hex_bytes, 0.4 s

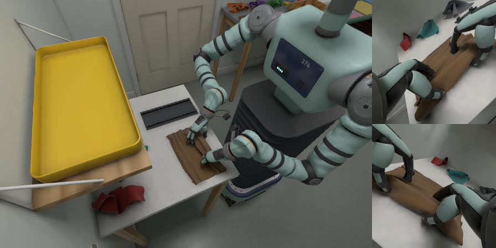R 76 695 425, 11 94 -32, -88 -5 -47, 40, tips 13 14 104, 18 65 105, 3 68 105. L 121 691 340, 2 96 29, 95 -10 29, 30, tips 13 -18 104, 18 -60 105, 4 -60 105. Base. Camera 709, 2 80 59, 100 -3 0

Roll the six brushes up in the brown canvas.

8077F380183C8037FB75D8047D780080080F7FD8008008008027FA7FF7CB8097F0A227F780E801800800800800800800800800800
